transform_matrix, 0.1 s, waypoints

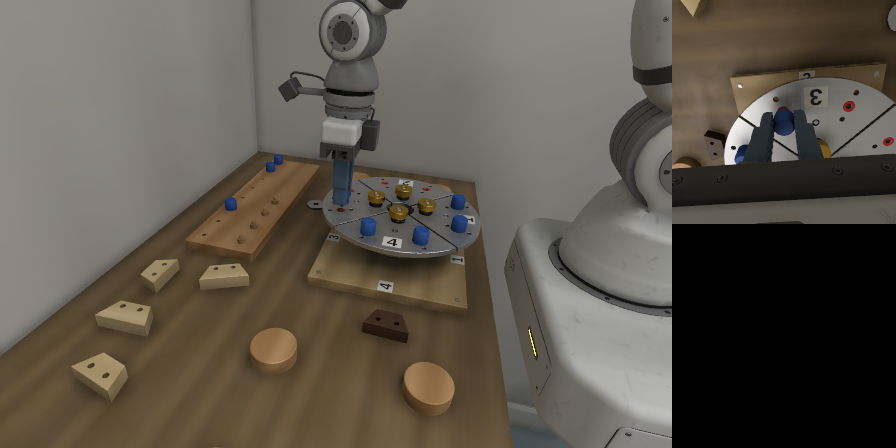R 436 -57 125, 0 0 -100, -1 -100 0, 20. Base. Camera 334 476 388, 17 -84 -51, -97 -23 6
matrix: 1.000 -0.011 -0.002 0.436 -0.011 -1.000 0.005 -0.057 -0.002 -0.004 -1.000 0.125; gripper: 0.020
base: 0.000 0.000 0.000

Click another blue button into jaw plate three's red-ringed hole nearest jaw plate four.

matrix: 1.000 -0.011 -0.002 0.437 -0.011 -1.000 -0.002 -0.056 -0.002 0.002 -1.000 0.119; gripper: 0.000
